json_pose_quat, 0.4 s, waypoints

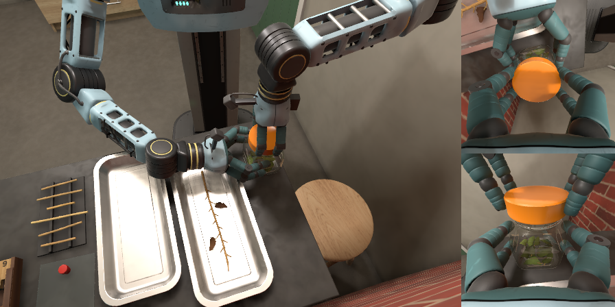R 422 111 57, -15 97 -21, 99 15 0, 70, tips 19 -43 131, 19 43 131, -19 46 132, -19 -46 131. L 417 126 116, 0 -1 -100, -100 2 0, 60, tips 19 35 130, 19 -40 131, -19 -41 131, -19 35 131. Base. Camera 771 31 635, -52 2 -86, 5 100 0
{"right": {"position": [0.422, 0.111, 0.057], "rotation": [0.477, -0.506, -0.591, -0.408], "gripper": 0.070, "thumb": [0.019, -0.043, 0.131], "index": [0.019, 0.043, 0.131], "middle": [-0.019, 0.046, 0.132], "ring": [-0.019, -0.046, 0.131]}, "left": {"position": [0.417, 0.126, 0.116], "rotation": [0.001, 0.701, -0.713, 0.004], "gripper": 0.060, "thumb": [0.019, 0.035, 0.130], "index": [0.019, -0.040, 0.131], "middle": [-0.019, -0.041, 0.131], "ring": [-0.019, 0.035, 0.131]}, "base": [0.000, 0.000, 0.000]}

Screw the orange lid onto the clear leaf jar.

{"right": {"position": [0.423, 0.111, 0.057], "rotation": [0.478, -0.505, -0.591, -0.409], "gripper": 0.055, "thumb": [0.019, -0.007, 0.123], "index": [0.019, -0.009, 0.113], "middle": [-0.019, -0.009, 0.114], "ring": [-0.019, 0.009, 0.114]}, "left": {"position": [0.417, 0.128, 0.115], "rotation": [0.003, 0.330, -0.944, 0.000], "gripper": 0.045, "thumb": [0.018, 0.001, 0.120], "index": [0.021, 0.013, 0.108], "middle": [-0.017, 0.012, 0.109], "ring": [-0.017, -0.014, 0.108]}}
